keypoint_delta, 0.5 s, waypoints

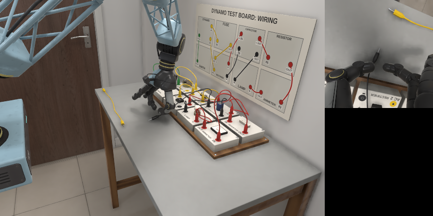R -20 467 889, -20 98 -8, -63 -7 77, 17, tips 0 -22 157, 30 122 159, 0 19 160, -30 124 157. Camera 503, 0 46 89, 100 0 0

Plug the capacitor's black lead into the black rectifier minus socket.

R475501471521506523543506535t500500500i500503497m500500500r500500500
